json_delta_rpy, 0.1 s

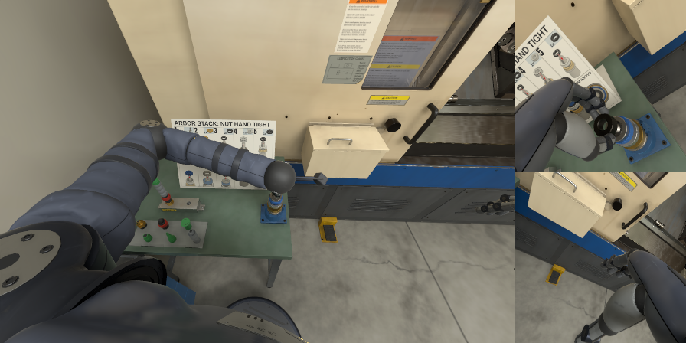R 423 -358 345, 0 0 -100, 98 17 0, 96, tips 15 -12 123, 21 106 124, 4 106 125, -13 107 122, -28 104 102. L 478 101 183, 0 0 -100, -94 -34 0, 26, tips 16 -25 124, 24 -66 125, 6 -66 125, -10 -43 56, -22 -42 51. Base. Head 22 50. Camera 122 29 700, 60 24 -77, 37 -93 0

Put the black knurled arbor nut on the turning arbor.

{"left": {"grip": 0.12}}
